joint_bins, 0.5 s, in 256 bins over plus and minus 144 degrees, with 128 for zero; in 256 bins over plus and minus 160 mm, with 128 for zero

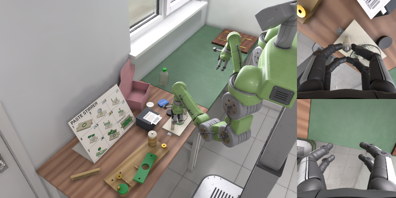R joints 45 -12 51 95 62 -150 89, 386 -501 269, 24 -24 -94, 27 -91 30, 66, tips 19 -41 147, 18 41 147, -18 41 147, -18 -41 146. L joints -30 -4 42 66 133 130 -67, 449 -12 99, 0 0 -100, 65 -76 0, 17, tips 18 16 146, 18 -16 146, -18 -5 141, -18 5 141. Torso joints 789. Base. Camera -28 1017 1275, 41 -62 -67, -83 -56 0

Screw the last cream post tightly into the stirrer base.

128 128 128 128 128 128 128 134 128 128 128 128 128 128 128 128 128 128 128 128 128 126 130 127 128 128 116 4 128 128 129 128 128 128 128 127 129 128 128 129 128 128 128 128
